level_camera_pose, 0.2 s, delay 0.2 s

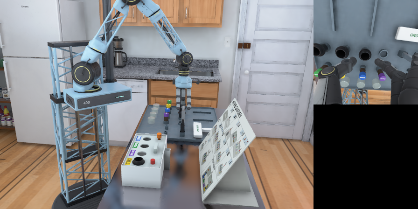R 162 517 1587, -1 100 -4, -4 -4 -100, 51, tips 0 -38 176, 30 125 157, 0 36 178, -30 125 157. Camera 1538, 0 31 95, 100 -1 0
R541629647499600496496496400051t500500500i500500500m500500500r500500500

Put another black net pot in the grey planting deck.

R540632647500600497497497400052
